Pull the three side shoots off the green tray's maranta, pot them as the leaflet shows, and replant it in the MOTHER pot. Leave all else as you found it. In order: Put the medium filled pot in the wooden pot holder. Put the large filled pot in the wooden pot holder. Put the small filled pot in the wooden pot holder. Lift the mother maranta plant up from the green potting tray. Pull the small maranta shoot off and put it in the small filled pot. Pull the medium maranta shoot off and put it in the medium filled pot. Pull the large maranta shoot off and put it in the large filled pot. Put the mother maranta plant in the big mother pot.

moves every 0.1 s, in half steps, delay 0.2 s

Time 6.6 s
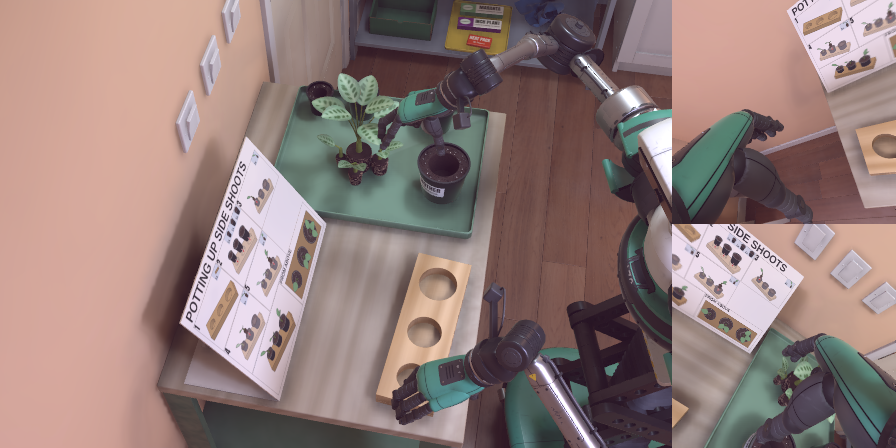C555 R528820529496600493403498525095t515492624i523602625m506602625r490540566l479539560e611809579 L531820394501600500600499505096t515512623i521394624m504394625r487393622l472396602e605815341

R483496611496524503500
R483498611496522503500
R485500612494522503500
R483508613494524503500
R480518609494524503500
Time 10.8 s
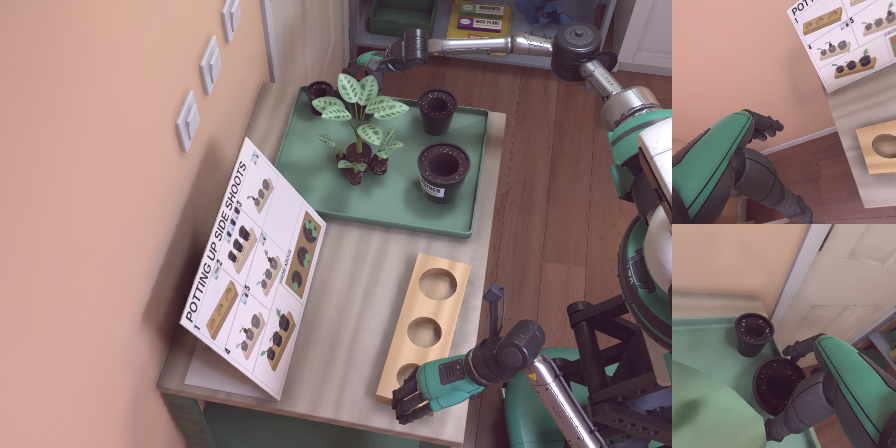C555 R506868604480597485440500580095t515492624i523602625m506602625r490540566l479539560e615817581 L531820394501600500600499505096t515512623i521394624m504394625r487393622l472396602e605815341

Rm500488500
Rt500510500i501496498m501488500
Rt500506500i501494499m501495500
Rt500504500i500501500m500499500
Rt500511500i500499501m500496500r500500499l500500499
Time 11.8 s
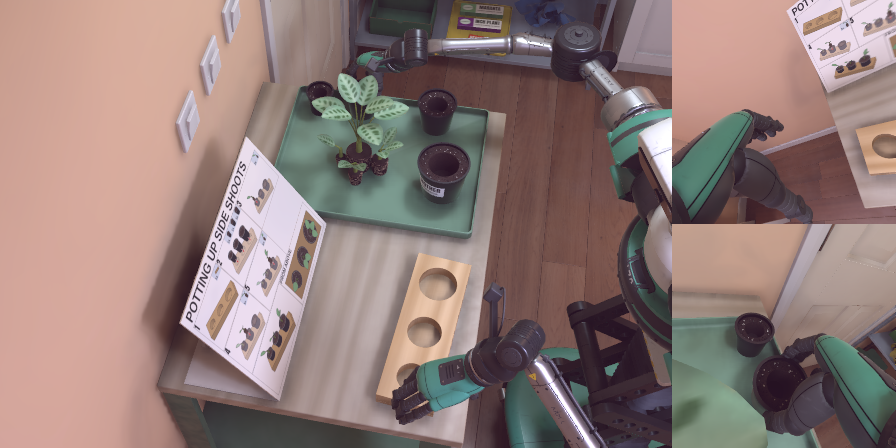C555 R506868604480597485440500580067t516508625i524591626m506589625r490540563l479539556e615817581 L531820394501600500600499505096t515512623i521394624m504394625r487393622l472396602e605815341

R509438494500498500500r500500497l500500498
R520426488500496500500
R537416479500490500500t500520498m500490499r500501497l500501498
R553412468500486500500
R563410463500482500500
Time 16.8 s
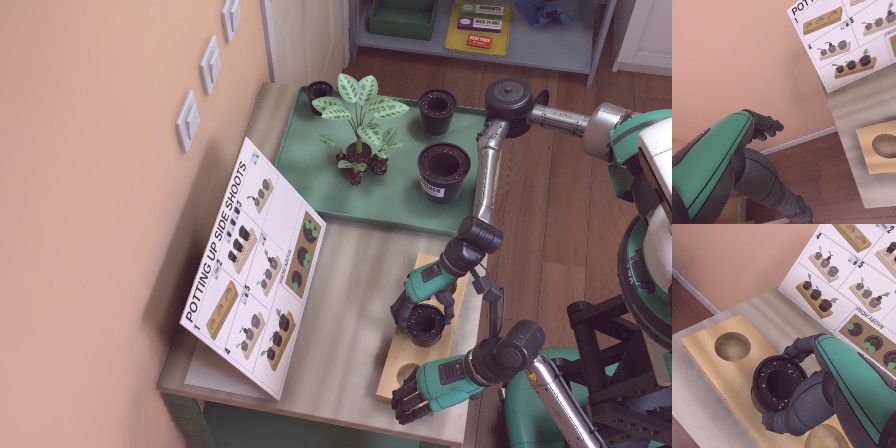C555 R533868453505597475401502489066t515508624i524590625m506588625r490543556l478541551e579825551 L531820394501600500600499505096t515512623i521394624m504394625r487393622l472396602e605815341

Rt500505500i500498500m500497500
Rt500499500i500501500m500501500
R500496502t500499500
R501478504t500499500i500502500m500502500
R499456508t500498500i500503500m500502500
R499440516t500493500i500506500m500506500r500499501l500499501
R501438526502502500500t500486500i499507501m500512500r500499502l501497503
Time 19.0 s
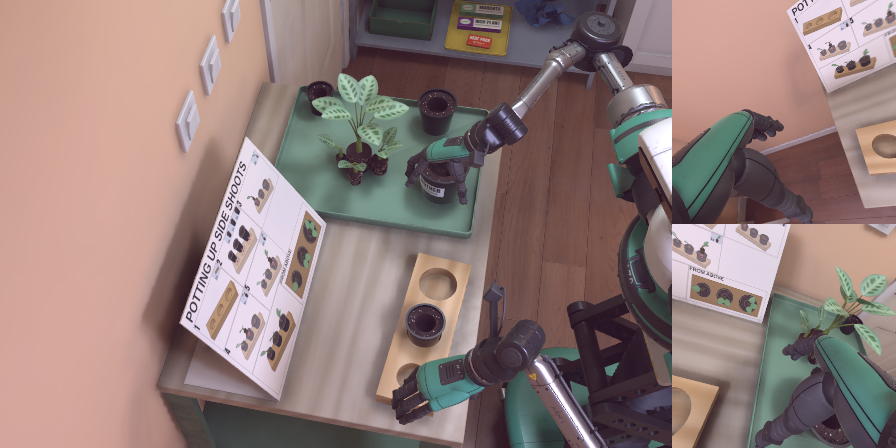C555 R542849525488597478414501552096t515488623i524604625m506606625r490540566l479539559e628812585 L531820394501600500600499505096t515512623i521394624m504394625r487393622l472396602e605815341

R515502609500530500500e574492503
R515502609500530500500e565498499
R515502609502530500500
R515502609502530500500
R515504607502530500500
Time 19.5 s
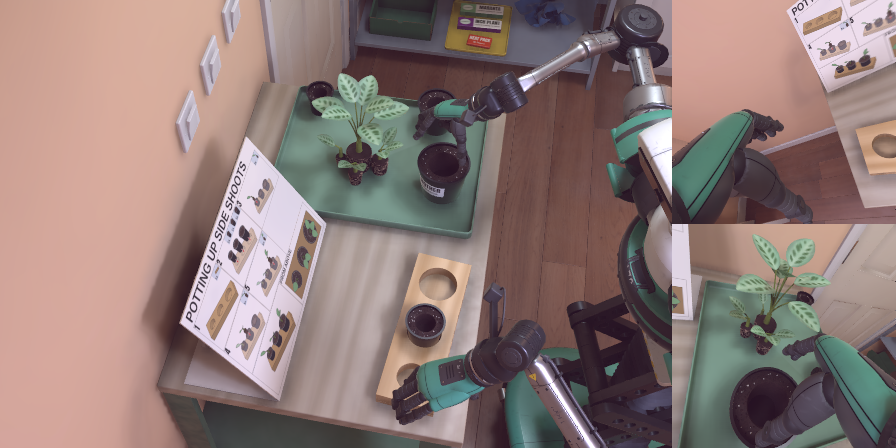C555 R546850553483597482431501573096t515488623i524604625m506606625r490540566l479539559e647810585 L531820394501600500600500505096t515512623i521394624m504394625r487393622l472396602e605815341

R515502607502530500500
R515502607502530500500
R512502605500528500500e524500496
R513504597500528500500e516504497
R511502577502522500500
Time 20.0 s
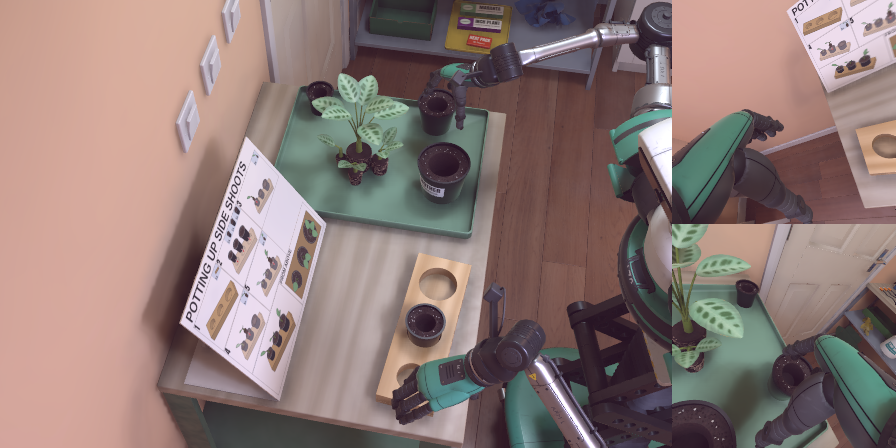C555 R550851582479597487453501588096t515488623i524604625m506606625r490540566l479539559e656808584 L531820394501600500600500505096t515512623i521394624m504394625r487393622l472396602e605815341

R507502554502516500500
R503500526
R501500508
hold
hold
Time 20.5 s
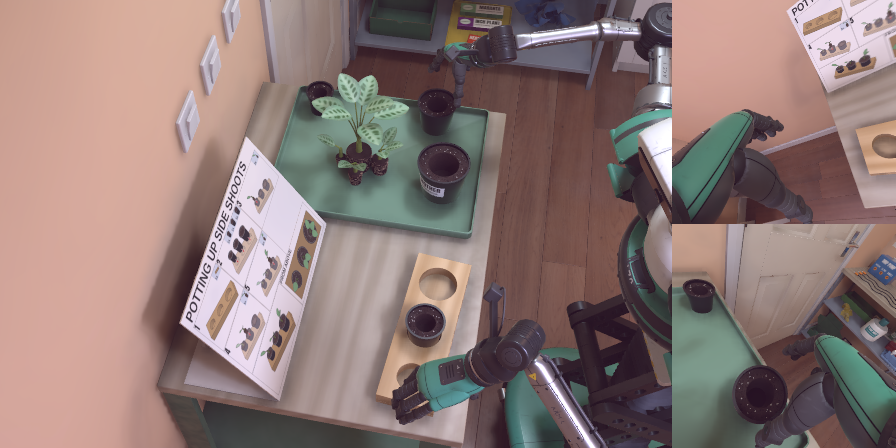C555 R552851594478597490464501593096t515488623i524604625m506606625r490540566l479539559e658808583 L531820394501600500600500505096t515512623i521394624m504394625r487393622l472396602e605815341

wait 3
R498500500
R496514499
R493528497
R491540493
R489544494
R491540495
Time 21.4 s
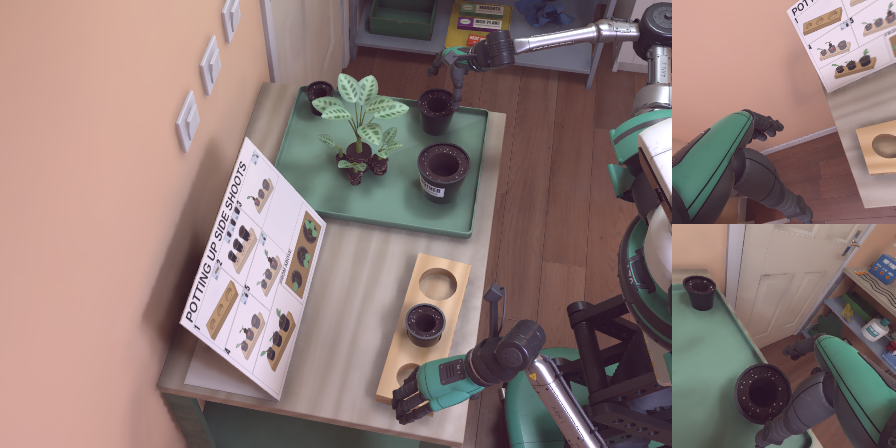C555 R551856593478597490463501593096t515488623i524604625m506606625r490540566l479539559e656808584 L531820394500600500600500505096t515512623i521394624m504394625r487393622l472396602e605815341

R493532497
R493526497
R495524497
R498514498
hold
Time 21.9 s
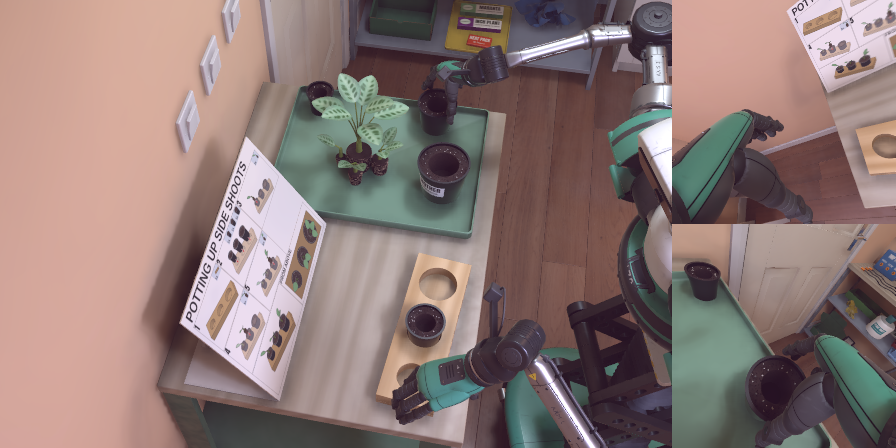C555 R548865593478597491464501593096t515488623i524604625m506606625r490540566l479539559e653808584 L531820394501600500600500505096t515512623i521394624m504394625r487393622l472396602e605815341

hold
Rt500508501i500497500m500497500
Rt500513501i500492500m500492500
Rt500515501i500491500m500488500
Rt500504500i500504499m500488500
Rt500505501i500501500m500501500
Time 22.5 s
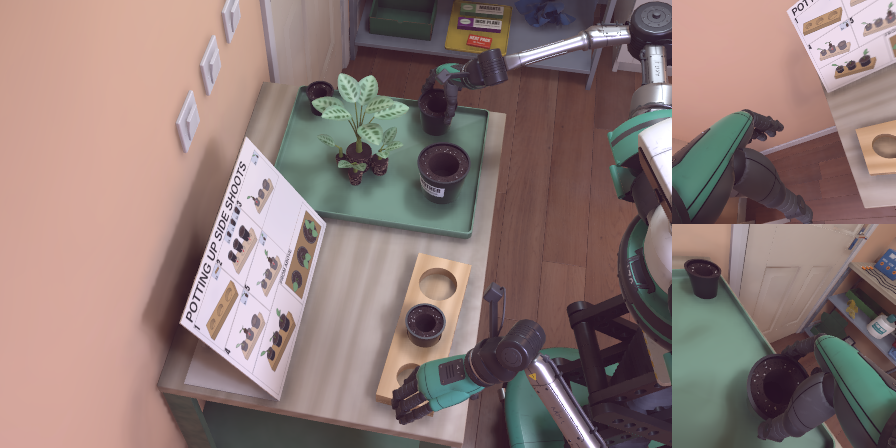C555 R548866592478597491464501593084t515498624i524597625m506598625r490540566l479539559e653808584 L531820394501600500600499505096t515512623i521394624m504394625r487393622l472396602e605815341

Rt500511501i499494501m500499500r500500498l500500498
Rt500520501i499490502m500495500r500500497
Rt501519501m500491500r500500497l501500497
R500496500t501520500i500489502m500489500r500500497
R500476500i499487502r500500497l501501498
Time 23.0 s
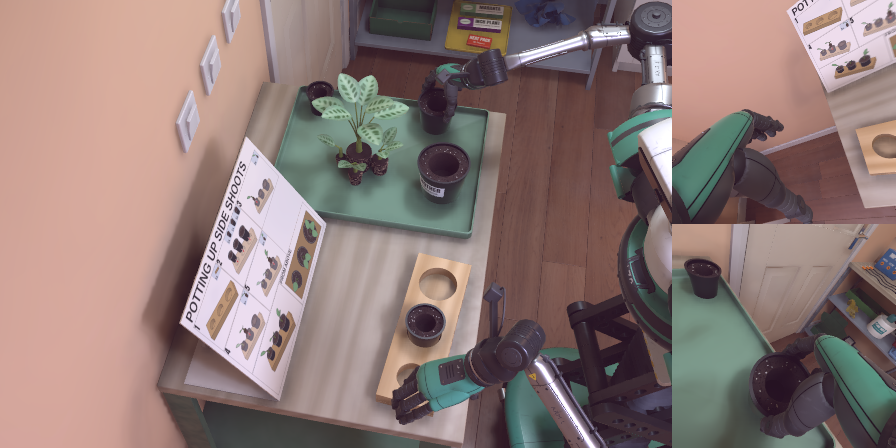C555 R548866592478597491464501593081t515502625i524600625m506597625r490540563l479539557e653808584 L531820394501600500600499505096t515512623i521394624m504394625r487393622l472396602e605815341

R500454498r500500497l500500498e504504499
R500436486500494500500r500500497l500500498e506506499
R499428470500488500500e504502499
R497424448500480500500i499490501r500501498l500501498e500500500
R498422429500472500500e496504501
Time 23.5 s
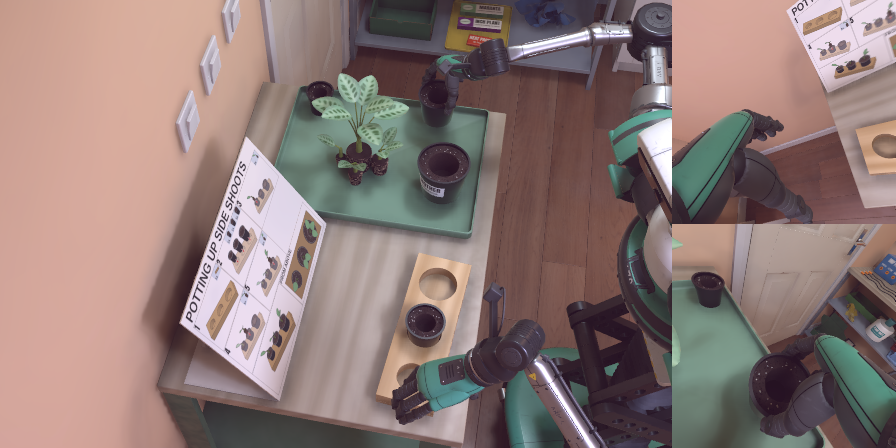C555 R548854589478597490460501592080t515502624i524599626m506596625r490540559l479540554e654809584 L531820394501600500600499505096t515512623i521394624m504394625r487393622l472396602e605815341

R496424419500468500500
R495426416500466500500t502520500r500501498l500501499
R492436408500464500500
R491446402500464500500
R488462397500464500500r499502499l500501499
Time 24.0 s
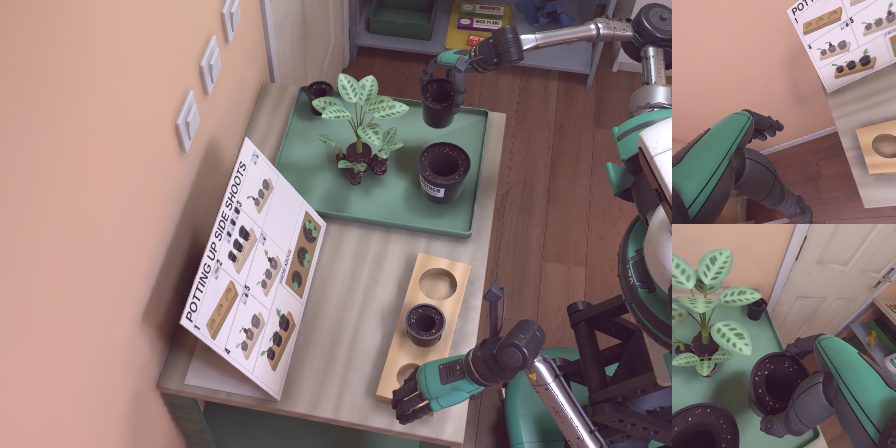C555 R547837571481597485439500579080t515502625i524598625m506596625r490541557l478541552e652809584 L531820394501600500600499505096t515512623i521394624m504394625r487393622l472396602e605815341

R487478393498464500500
R485496391498466500500
R485508389498466500500
R485514391500466500500
R485520391500466498500
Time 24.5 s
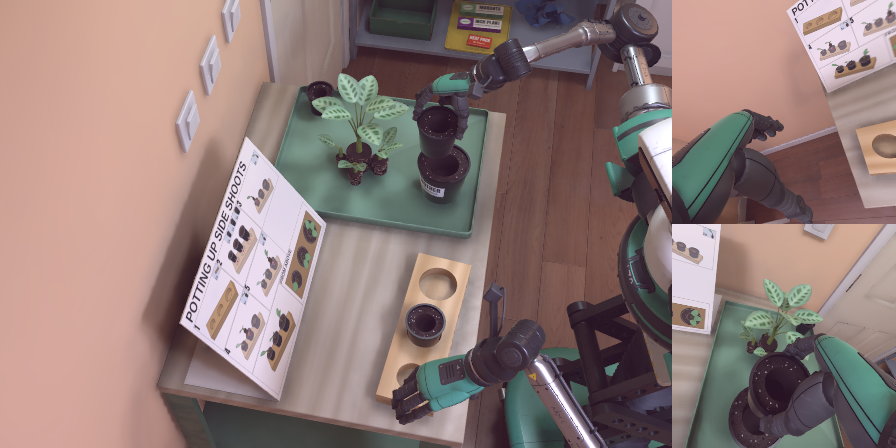C555 R543831540487597480415500553080t516502625i524598625m506596625r490543556l478542551e637810585 L531820394501600500600500505096t515512623i521394624m504394625r487393622l472396602e605815341

R483522391498468500500
R485522391498468500500
R489526392498468500500e428508480
R494532394500466500500t500520500i499490502e428506474
R498538395500466500500
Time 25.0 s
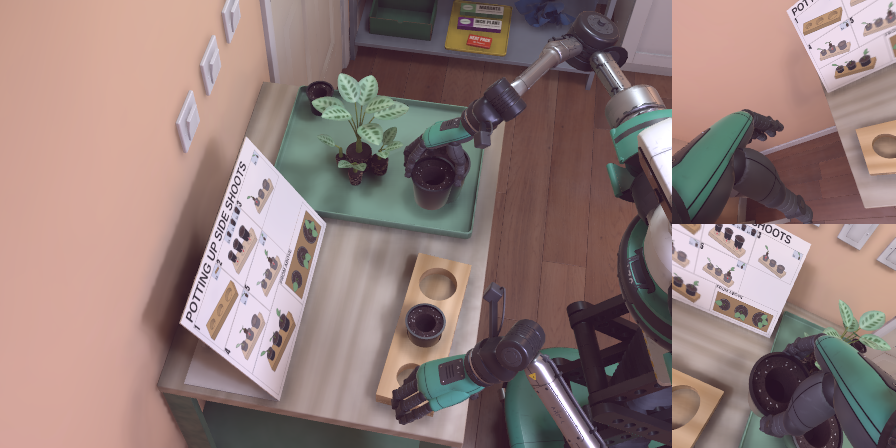C555 R539837512495597477403501526080t516502625i524598625m506596625r490543556l478542551e617813582 L531820394501600500600500505096t515512623i521394624m504394625r487393622l472396602e605815341

R502546398498466500500
R508550405498468500500
R512552415498470500500
R513544435498476500500
R511532456498484500500
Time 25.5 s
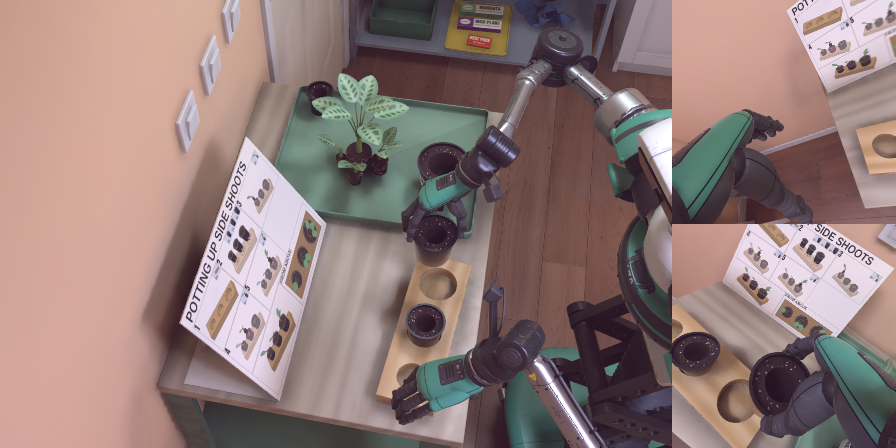C555 R540849486502597476400501496080t515502625i524599625m506596625r490543556l478542551e601817575 L531820394501600500600499505096t515512623i521394624m504394625r487393622l472396602e605815341

R506514479
R503504493
R500498502500500502500
hold
R500498500
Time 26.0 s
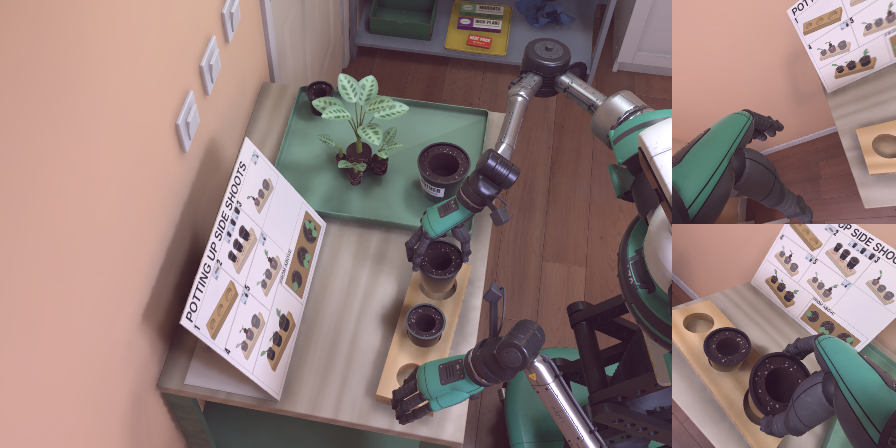C555 R541854480503597476401501489080t515502625i524599625m506596625r490543556l478542551e599819573 L531820394501600500600500505096t515512623i521394624m504394625r487393622l472396602e605815341

R500500500
R500512500502500500500
R502524500504500497500
R502528500
R502528500
R502526500
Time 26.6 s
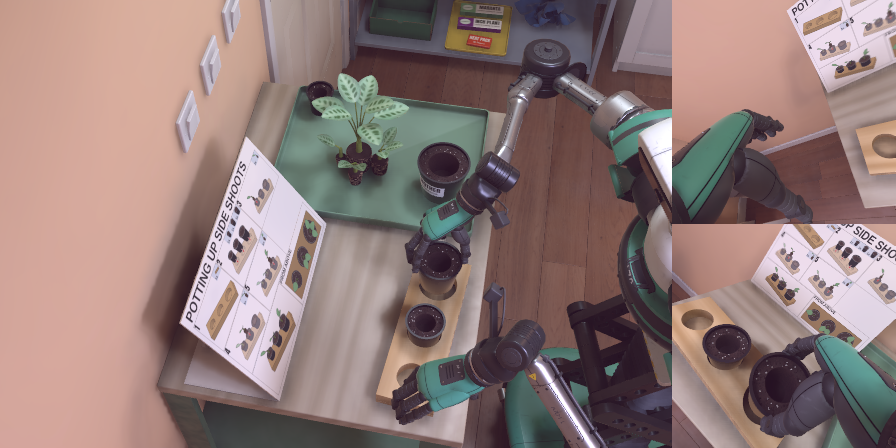C555 R541857480504597478401502489080t515502625i524599625m506596625r490543556l478542551e598821572 L531820394501600500600499505096t515512623i521394624m504394625r487393622l472396602e605815341

R502524500
R500524500
R500522500
R500512500
hold
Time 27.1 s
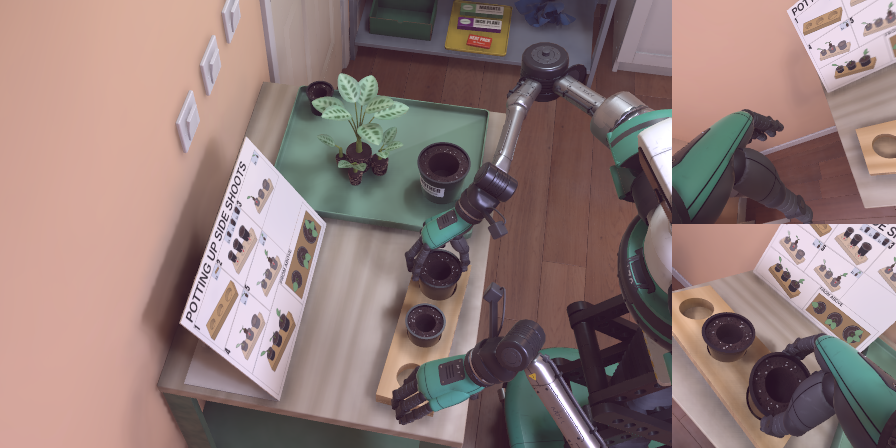C555 R541864480504597478401502489080t515502625i524599625m506596625r490543556l478542551e599823572 L531820394501600500600499505096t515512623i521394624m504394625r487393622l472396602e605815341

hold
R500500500t501514500i499491501m500493500
Rt500505500i500497500m500498500
Rt500499500i500501500m500501500
R502496500i500502500m500502500
R501476504t500499500i500502500m500502500
R499454508t500499500m500502500
R497438517t500493500i500504499m500505500r500499501l500499501
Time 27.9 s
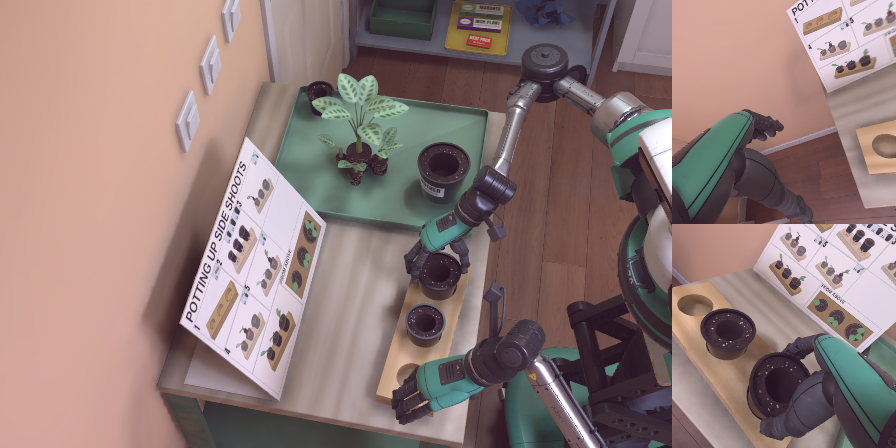C555 R541865480504597478401502489085t514500624i524601625m506598625r490543556l478542551e599823572 L531820394501600500600499505096t515512623i521394624m504394625r487393622l472396602e605815341

R497434529t501488499m500508500r500499502l501498505
R499444553496508503500t501491499i500503500m500506500r500498506l500499503
R499458577494514503500i500502500m500502500r500499504l501498505
R499468598492518503500r500497504l500500503
R499472610490520504500i500499500r500499505
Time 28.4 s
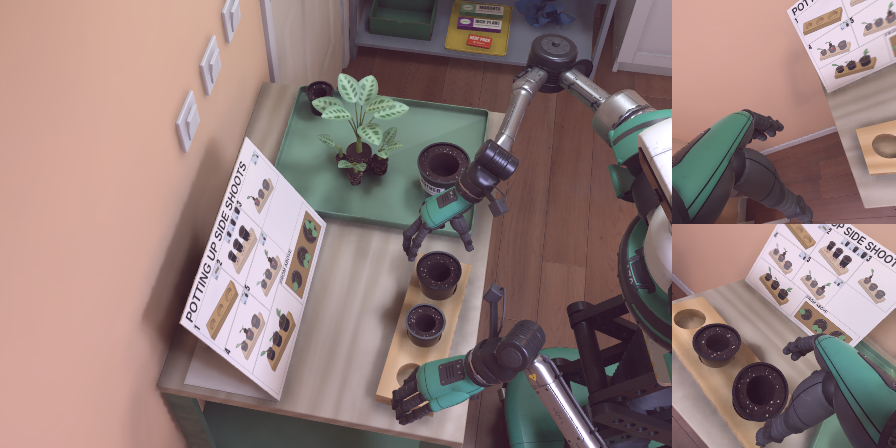C555 R541850489502597476400500493096t515488623i524606624m506606626r490541560l478541554e608817578 L531821393501600500600499505096t515512623i521394624m504394625r487393622l472396602e605815341

R500476614489522504500l500500502
R500476614490520504500r500501503
R498474614490520504500
R498476616490520504500e592486506
R498476616490522504500l501500501
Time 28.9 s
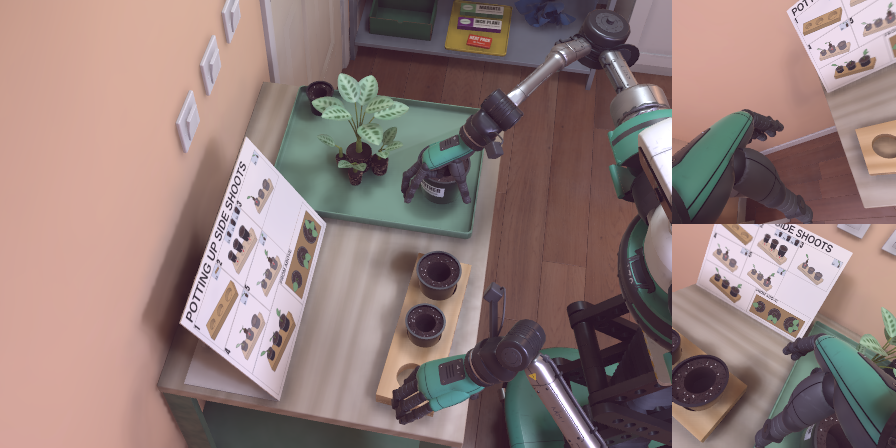C555 R541843517493595468401497511096t515488623i524605624m506606626r490540566l478540558e636810585 L531820394501600500600499505096t515512623i521394624m504394625r487393622l472396602e605815341

R498476614490522504500
R500476614490520504500l501499501
R500476614490520504500
R496478614490522504500e535500494
R489482614490522504500e520506497
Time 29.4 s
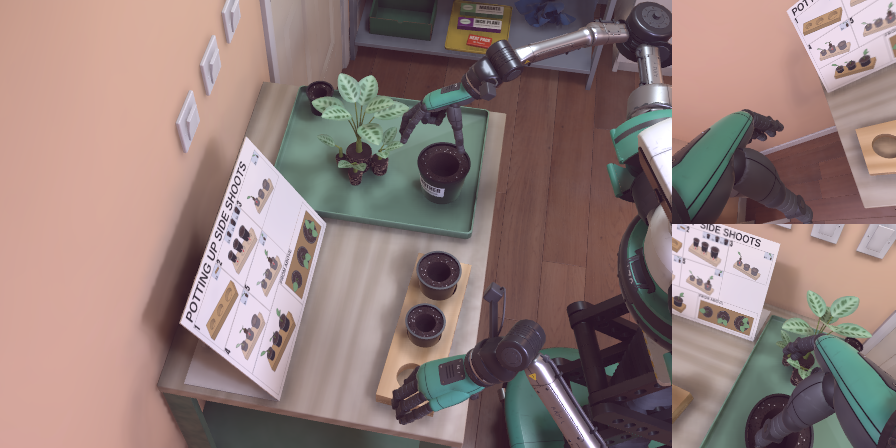C555 R540837544484591462404495528096t515488623i524605624m506606626r490540566l479540559e651808585 L531820394501600500600499505096t515512623i521394624m504394625r487393622l472396602e605815341

R479490613491522506500e506506499
R468502609491524506500e488504502
R452516600489524506500
R439526590489524506500
R427538580490524504500
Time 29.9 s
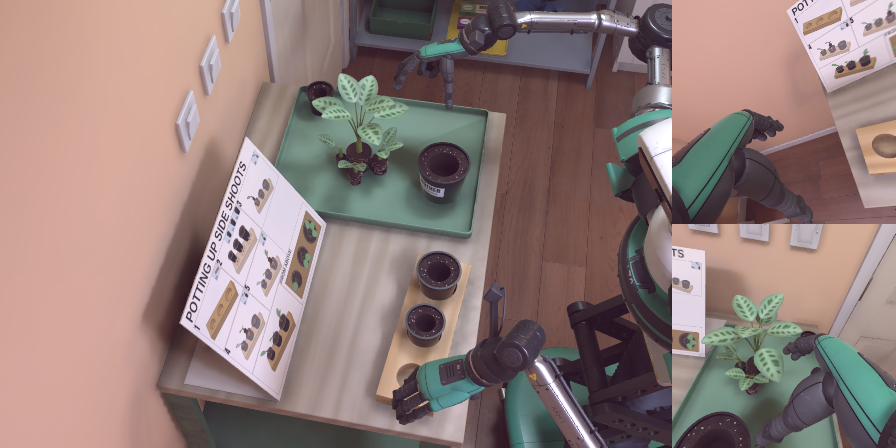C555 R536834573473587458412494546096t515488623i524605624m506606626r490540566l479539560e655809584 L531820394501600500600500505096t515512623i521394624m504394625r487393622l472396602e605815341

R419544569492524503500
R413548562491522506500
R413550560491522506500
R415552558493522505500
R415552558493522505500
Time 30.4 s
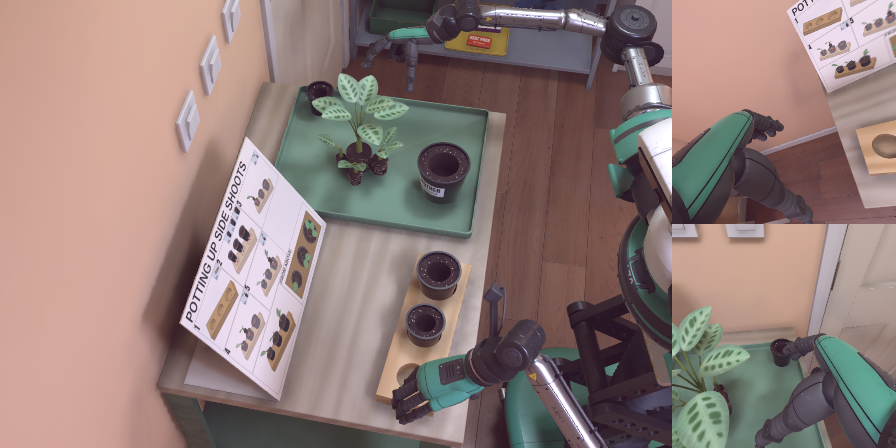C555 R515844596460580456424497565096t515488623i524605624m506606626r490540566l479539560e635812585 L531820394500600500600500505096t515512623i521394624m504394625r487393622l472396602e605815341

R417550557491522506500
R420548553493522505500
R434538542494518503500
R452526529496512503500
R476512514498508502500
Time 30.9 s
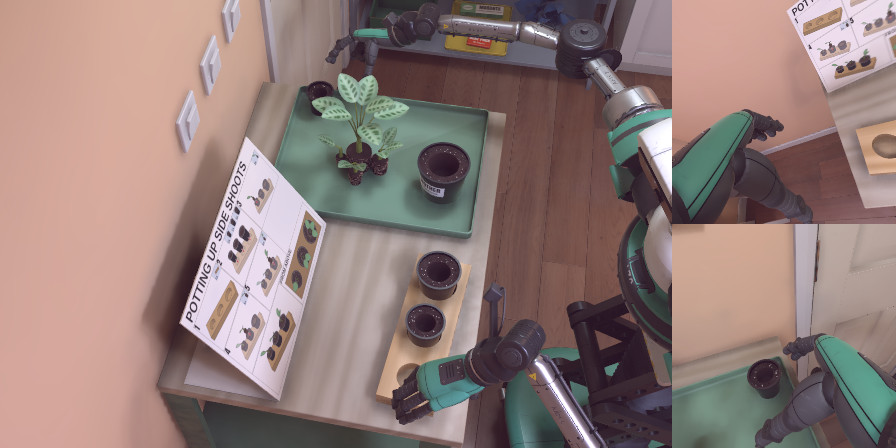C555 R494857611449575458437500578096t515488623i524605624m506606626r490540566l479539560e611819580 L531820394500600500600500505096t515512623i521394624m504394625r487393622l472396602e605815341

hold
hold
hold
R498500498
hold
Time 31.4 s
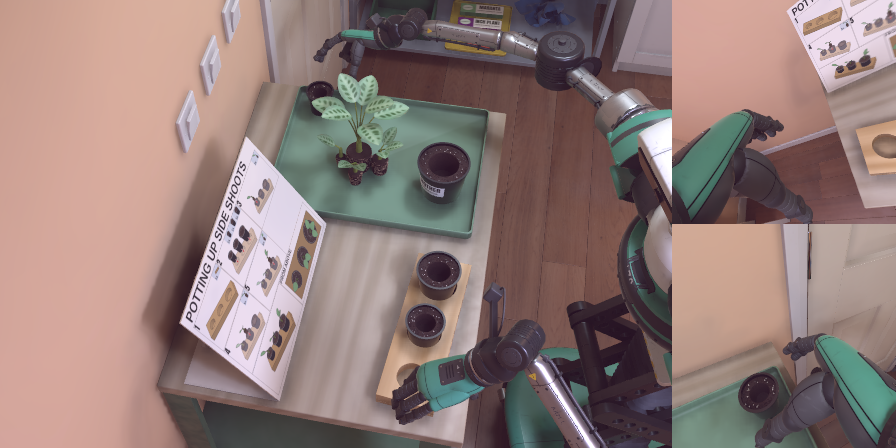C555 R490859614446574459441501580096t515488623i524605624m506606626r490540566l479539560e607820578 L531820394500600500600500505096t515512623i521394624m504394625r487393622l472396602e605815341

R495506495t500505501i500491501m500495499
R488516490
R481528485t500505501m500495500
R477532482m500499500
R477532482t500507502i500497501m500496501r500500499l500500499
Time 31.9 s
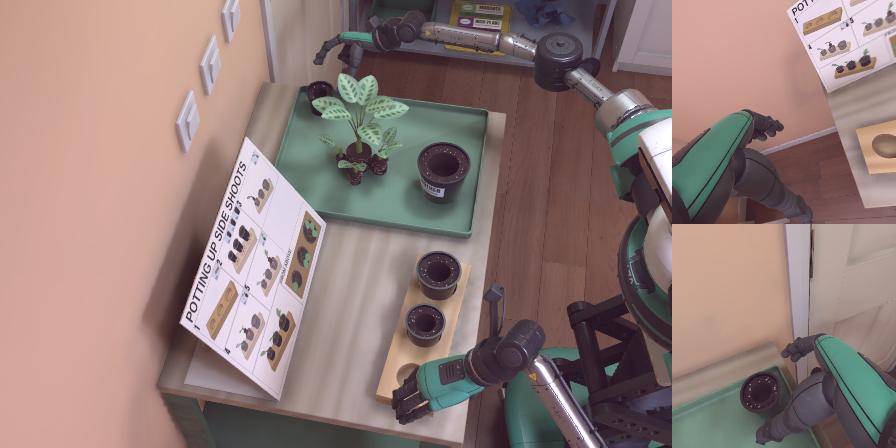C555 R488861613446574459441501580091t515493624i524597625m506601625r490540566l479539560e604821576 L531820394500600500600500505096t515512623i521394624m504394625r487393622l472396602e605815341

R479528483t500502500i500501500r501500500l500501500
R483522487t500504500i500498500r500500499l500501500
R488520490t500509501i499495501m500496500r500500498l500500498
R491514493t500499500i500501500m501499500r499500500l500499500
R495506497t500497499r500500501
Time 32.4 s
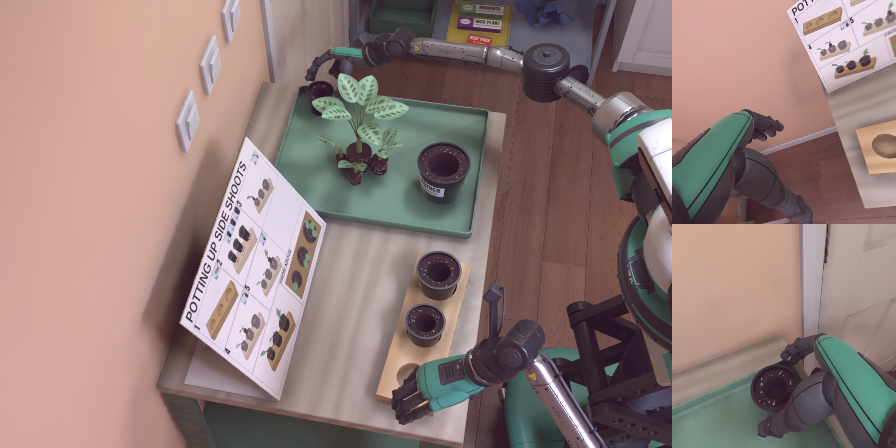C555 R482869609446574459440501580082t515499625i524594626m506597626r490540565l479540559e599824572 L531820394501600500600499505096t515512623i521394624m504394625r487393622l472396602e605815341

hold
hold
hold
R500500500t500505500i500495500m500495500
Rt500511500i500489500m500490500
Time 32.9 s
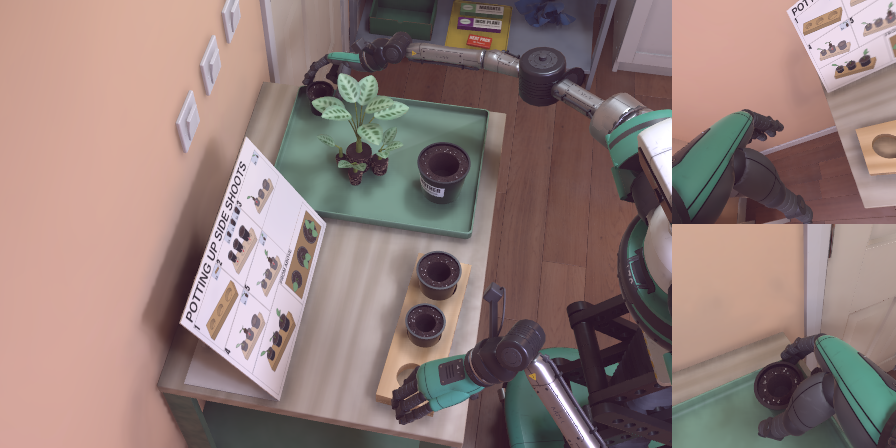C555 R481870608446574459441501580083t515497624i524596626m507596626r490540566l479539559e598825571 L531820394501600500600500505096t515512623i521394624m504394625r487393622l472396602e605815341

Rt500512500i500489500m500489500
Rt500511500i500489500m500488500
Rt499500500i500500499m500499500
Rt500505500i500498500m500498499r500500499
Rt501513499i499495500m499496499r500500497l501501498
